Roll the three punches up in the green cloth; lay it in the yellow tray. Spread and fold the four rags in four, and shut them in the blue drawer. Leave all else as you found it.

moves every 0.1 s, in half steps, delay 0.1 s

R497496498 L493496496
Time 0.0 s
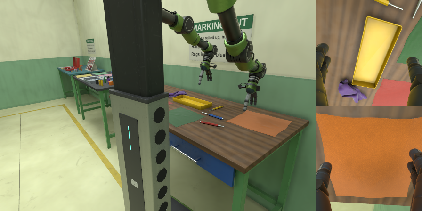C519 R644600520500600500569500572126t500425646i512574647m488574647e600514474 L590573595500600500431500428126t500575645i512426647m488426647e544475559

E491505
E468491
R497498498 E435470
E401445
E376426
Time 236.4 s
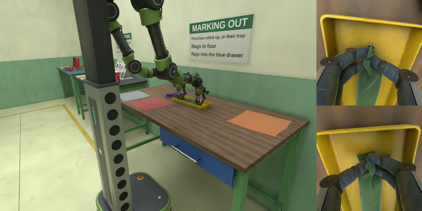C519 R582617587506600505422508438000t500493642i512506644m488509646e513538509 L550617630507600504579492561000t500507642i512490646m488493644e456538583

hold
hold
L499498499
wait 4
R500500500499500501500t500512495i500492497m500488495 L497502500499500501500t500488495i500512495m500509496
Rt500510496i500493497m500489495 L497504500499500504500t500490496i500511496m500508497
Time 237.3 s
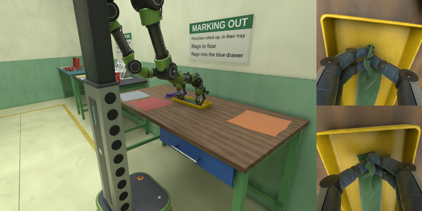C519 R582617587506600505422508438000t500493642i512506644m488509646e513538509 L550617630507600504579492561000t500507642i512490646m488493644e456538583

R503498500499500504500t500506498i500496499m500492497 Lt500494498i500508497m500505498
R503498500497500506500t500498501i500504501m500500499 L499504501497500506500t500503501i500501499m500497500
Rt500492503i500509502m500505501 L499502501496500504500t500509503i500496500m500493502
R503498500496500504500t500490503i500510502m500507501 L500500503496500504500t500510503i500494500m500491502
R503496500496500504500t500488503i500509502m500509501 L500498503496500504500t500511503i500492501m500490502
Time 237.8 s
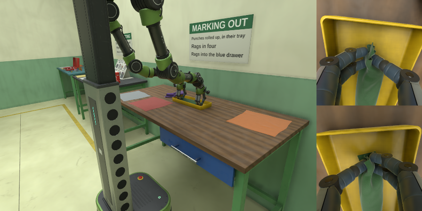C519 R583618588503600503421504438009t500487645i512513646m488513646e515537510 L550617630504600502579496562009t500514645i512487646m488487646e458537585

R503496500496500504500t500492501m500505500 L500496503496500504500t500507501
R501496499496500504500t500495500i500505500m500505500 L499496501496500504500t500505500i500495500m500495500
R501494499496500504500i500504500 L500496500496500504500i500496500m500497500
R501490499 L500492500
R500488500t500498500i500503500m500502500 L500488500t500502500i500497500m500498500
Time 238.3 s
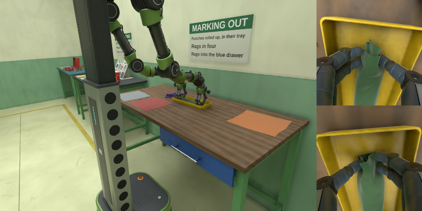C519 R583617588500600500421500438024t500479645i512520647m488520647e517536512 L550617631500600499579500562025t500521646i512480647m488480647e460536586

R500486500m500502500 L500484500
R499484499 L499484499i500499500
L499488499
R499492499
hold
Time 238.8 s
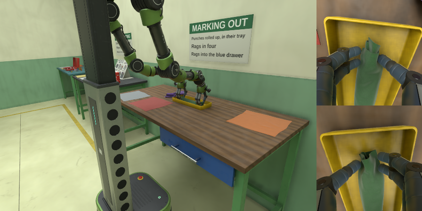C519 R583615588500600500421500438028t500477645i512522647m488522647e517536512 L550615631500600499579500562028t500523646i512478647m488478647e459536586

hold
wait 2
R499492499 L497492500
R498486496 L496486502
R501478493 L494476503
R502470491 L492468506
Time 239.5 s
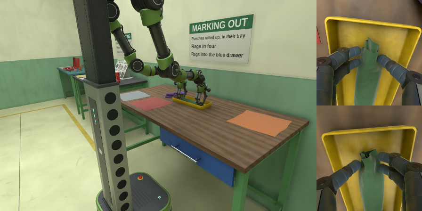C519 R583614588500600500421500438028t500477645i512522647m488522647e516536511 L550614631500600499579500562028t500523646i512478647m488478647e459536586

R505462488500502500500 L489462506500498500500
R504460484500506500500 L483460509501494501500
R503462476500516500500 L475462512501484501500
R501468469500526500500 L467466516500474500500
R501472460500536500500 L460470517500464500500
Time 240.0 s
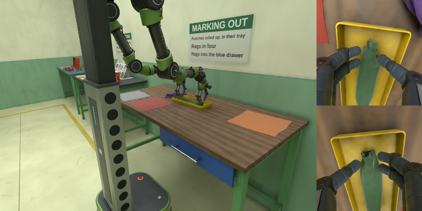C519 R585607585500600500419500442028t500477645i512522647m488522647e515538508 L547607633500600500576500565028t500523646i512478647m488478647e456538585

R499474456500542500500 L454474518500460500500
R498476452500546500500 L450476519500456500500
R499476450500546500500 L450476519500454500500
R499476450500546500500 L450478519501456501500
R499478453500542500500 L451478518501458501500
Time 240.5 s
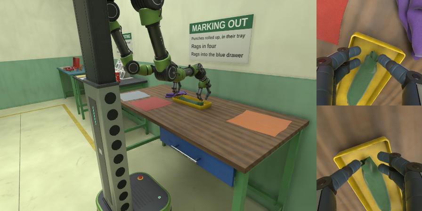C519 R585602576500600500405500468028t500477645i512522647m488522647e511540504 L538602636500600499555500584028t500523646i512478647m488478647e450540583

R498482463499536499500 L460482515501466501500
R499486472499526499500 L469486510500474500500
L482490505500484500500
R500496492500508500500
hold
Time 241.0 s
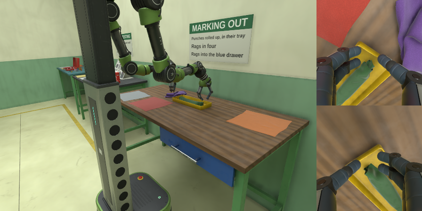C519 R585599570500600500401500487028t500477645i512522647m488522647e510540502 L532599639500600500537500593028t500523646i512478647m488478647e448540582

R499498499
hold
hold
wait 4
R486498498500494500500 L494500489500504500500
R471500496500488500500t500499500i500501500m500501500 L490502475500510500500t500501500i500499500m500499500
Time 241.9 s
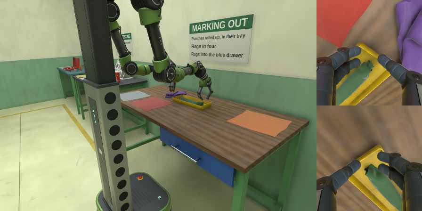C519 R585599570500600500401500488028t500477645i512522647m488522647e510540502 L531599639500600500536500593028t500523646i512478647m488478647e448540582

R447502492500478500500 L481504450500520500500
R429506489500472500500t500499500 L473506429500530500500t500501500m500498500
R410508486500464500500t500499500i500501500m500501500 L466508412500538500500i500499500m500499500
R400508485500460500500t500499500i500502500m500501500 L462510403500542500500t500501500i500499500m500499500
R396508486500456500500 L462510400500542500500i500499500m500499500
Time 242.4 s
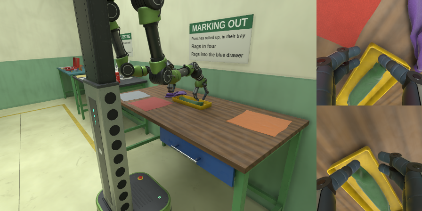C519 R573600568500600500404500472030t500476646i512523647m488523647e501543494 L528600628500600500552500586030t500524646i512477647m488477647e438543576

R396510486500456500500t500499500m500501500 L462510400500542500500t500502500i500498500
R399510489500458500500t500499500 L463510401500542500500m500499500
R405510489501460501500 L465510408499540499500i500499500
R422506491501468501500 L471508425499534499500
R440504491501476501500 L478506444499524499500
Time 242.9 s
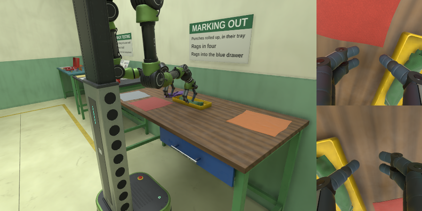C519 R554602566500600500416500445033t500474646i512524647m488524647e492544482 L521602608500600500574500568034t500526646i512475647m488476647e424544570

R464502494500486500500 L486502465500514500500
hold
hold
hold
hold
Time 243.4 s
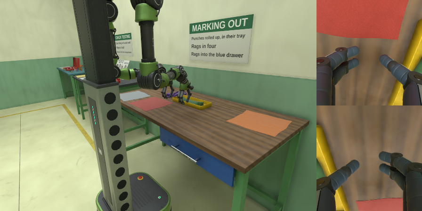C519 R548603565500600500421500439033t500474646i512525647m488524647e491544479 L519603603500600500579500561034t500526646i512475647m488476647e421544569

hold
R499488499e501490501 L499488499e501490501
R499472499e501474501 L499472499e503474500
R499456499e501458501 L500456500e503458500
R499450499e501450501 L499450499e503450500
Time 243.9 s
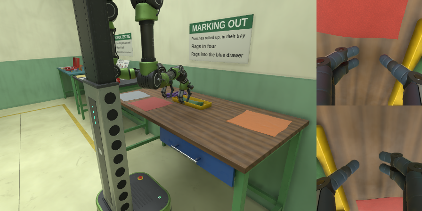C519 R548600565500600500421500439033t500474646i512525647m488524647e491541479 L519600603500600500579500561034t500526646i512475647m488476647e421541569

R499456499e501456501 L499458499e501456501
Re501470501 L499474499e500470500
hold
hold
hold
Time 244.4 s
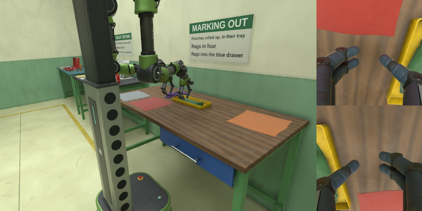C519 R548594565500600500421500439033t500474646i512525647m488524647e491535479 L519594603500600500579500561034t500526646i512475647m488476647e422535569

hold
B499503500
B497512500
B493524500
L492498503 B489536500
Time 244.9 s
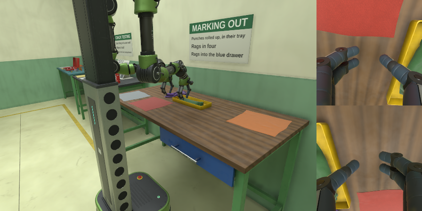C519 R545594567500600501421500439033t500474646i512525647m488524647e487535482 L516594605500600501579500561034t500526646i512475647m488476647e417535572

B487546500
L489498506499500499500 B485554500
B483559500
B482561500
B483561500
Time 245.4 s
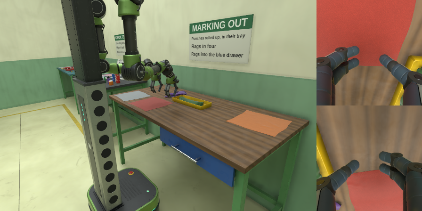C519 R519594586500600500421500439033t500474646i512525647m488524647e463535500 L490594624500600500579500561034t500526646i512475647m488476647e393535590

B484558500
B485552501
B487544501
B490535500
B493524500
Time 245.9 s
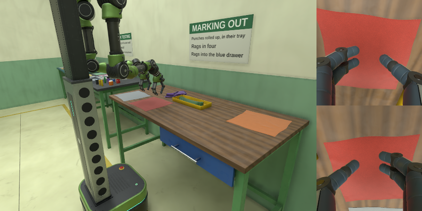C519 R497594602501600500421500438033t500474646i512525647m488524647e441535516 L468594640500600499579500561034t500526646i512475647m488476647e371535606

B497512500
hold
hold
hold
hold
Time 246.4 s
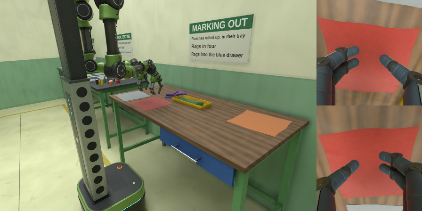C519 R496594603500600500421500439033t500474646i512525647m488524647e438535518 L467594641500600500579500561034t500526646i512475647m488476647e369535608

hold
R494510503 L493510502
R497526503 L497526500
R500548503 L501548496
R500564503 L504564493
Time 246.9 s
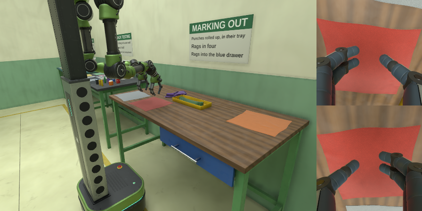C519 R495597604500600500421500439033t500474646i512525647m488524647e439535518 L466598642500600500579500561034t500526646i512475647m488476647e369535608

R500574503 L504574493
R499576504 L503576494
R496574504 L498574496
R496568504 L498568496
R497556503 L498554496
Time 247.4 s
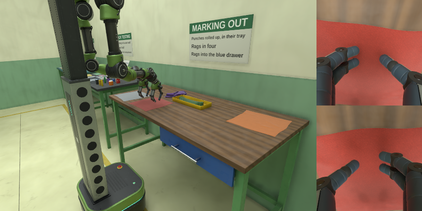C519 R495612605500600500421500439033t500474646i512525647m488524647e440535521 L467612641500600500579500561034t500526646i512475647m488476647e372535609

R499540501 L500540497
R500528500 L500526497
R499518499 L499518499
R499510499
hold
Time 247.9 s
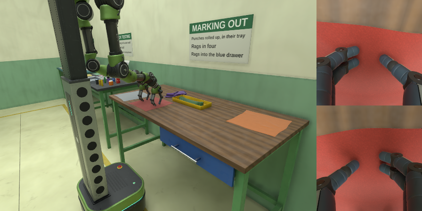C519 R495618605500600500421500439033t500474646i512525647m488524647e441535523 L467618640500600500579500561034t500526646i512475647m488476647e374535609

hold
hold
hold
hold
R501500499
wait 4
R499500499 L500502497
R499504499 L500504497
R499506499 L501506499
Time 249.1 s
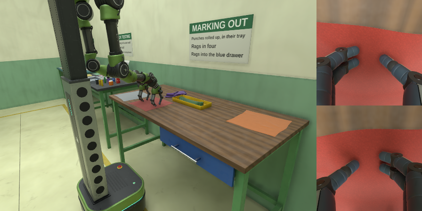C519 R496619605500600500421500439033t500474646i512525647m488524647e441535523 L467619640500600500579500561034t500526646i512475647m488476647e374535609

R499506499 L500506500
R499508499m500501500 L499506499
R499506499
Rm500501500
Lm500499500
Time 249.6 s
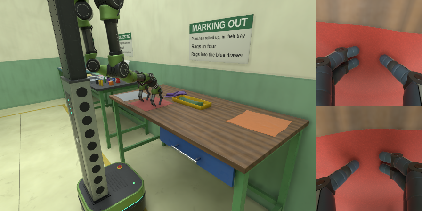C519 R495619605500600500421500438033t500474645i512525647m488524647e442535524 L467619640500600500579500561034t500526646i512475646m488476647e374535610

hold
Rm500501500 Lt500499499
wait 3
Rt500504499i500497499m500497499 Lt500496499i500503499m500503499
Rt500508498i500494499m500494499 Lt500490497i500507498m500507498
R499504499t500511497i500492498m500492498 Lt500486496i500511498m500511498
Rt500511496i500491498m500491498 Lt500486495i500511497m500511497
